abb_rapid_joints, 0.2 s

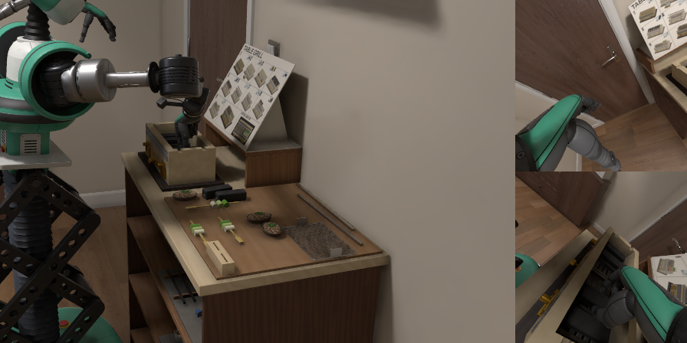R joints 107 44 -116 107 110 -39 -30, 445 -54 918, 0 -5 -100, 17 98 -5, 14, tips 14 27 124, 15 68 125, 6 45 63, -10 43 56, -22 42 51. L joints 78 111 -45 108 104 -78 3, 364 497 1188, 0 0 -100, -100 0 0, 96, tips 15 12 123, 21 -106 124, 4 -106 125, -13 -107 122, -28 -104 102. Torso joints 274. Base. Camera -363 -1726 1525, 51 79 -34, 84 -53 5
T_ROB_R: MoveAbsJ [106.6,43.9,-115.8,106.8,109.5,-39.0,-30.1], vmax, fine, tool0;
T_ROB_R: g_MoveTo 14.4;
T_ROB_R: Set_thumb [14.2,27.4,124.2];
T_ROB_R: Set_index [15.1,68.1,125.3];
T_ROB_R: Set_middle [6.1,45.4,62.9];
T_ROB_R: Set_ring [-10.4,43.3,55.6];
T_ROB_R: Set_little [-22.0,42.0,50.9];
T_ROB_L: MoveAbsJ [77.6,110.8,-44.8,108.1,104.0,-77.7,3.1], vmax, fine, tool0;
T_ROB_L: g_MoveTo 96.0;
T_ROB_L: Set_thumb [15.1,12.0,123.1];
T_ROB_L: Set_index [21.1,-105.7,124.2];
T_ROB_L: Set_middle [4.0,-106.2,125.3];
T_ROB_L: Set_ring [-12.5,-106.9,121.5];
T_ROB_L: Set_little [-28.1,-104.4,102.2];
Set_torso [273.6];
Set_base [0.0,0.0,0.0];

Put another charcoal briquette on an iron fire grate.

T_ROB_R: MoveAbsJ [107.0,44.1,-115.5,107.0,109.8,-39.6,-29.9], vmax, fine, tool0;
T_ROB_R: g_MoveTo 15.4;
T_ROB_R: Set_thumb [14.3,26.4,124.2];
T_ROB_R: Set_index [15.1,69.1,125.2];
T_ROB_R: Set_ring [-10.6,43.6,55.3];
T_ROB_R: Set_little [-21.6,42.0,51.0];
